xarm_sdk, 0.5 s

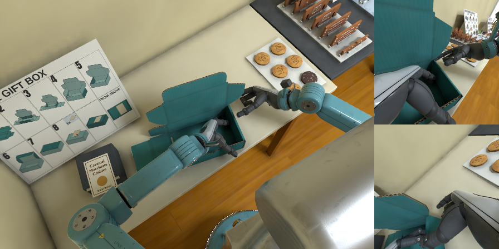R 466 -121 66, 14 95 -28, 82 -27 -50, 54, tips 15 -1 124, 16 94 125, 6 43 75. L 389 -52 36, -38 -60 -70, -92 33 22, 96, tips 15 11 123, 21 -108 123, 4 -106 125. Base. Camera 130 179 900, 39 -14 -91, -47 -88 -6
right.set_servo_cartesian([465.9, -121.3, 66.4, -118.7, -55.1, 15.8])
right.set_gripper_position(481)
right.move_thumb(14.8, -0.7, 124.5)
right.move_index(15.6, 94.0, 125.2)
right.move_middle(6.4, 43.5, 74.5)
left.set_servo_cartesian([389.3, -52.4, 36.1, 162.8, -42.6, -98.0])
left.set_gripper_position(850)
left.move_thumb(14.5, 10.8, 123.1)
left.move_index(20.7, -107.9, 123.3)
left.move_middle(4.5, -105.8, 125.1)
base.move(0.0, 0.0, 0.0)

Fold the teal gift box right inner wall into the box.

right.set_servo_cartesian([466.2, -121.4, 66.2, -118.7, -55.0, 15.8])
right.set_gripper_position(480)
right.move_thumb(15.2, -0.2, 124.5)
right.move_index(15.6, 93.8, 125.2)
right.move_middle(6.4, 43.8, 75.2)
left.set_servo_cartesian([385.2, -51.8, 29.3, 160.4, -42.1, -96.7])
left.set_gripper_position(744)
left.move_thumb(15.1, 8.1, 123.0)
left.move_index(22.2, -107.7, 123.4)
left.move_middle(-0.4, -98.7, 126.6)
base.move(0.0, 0.1, 0.0)
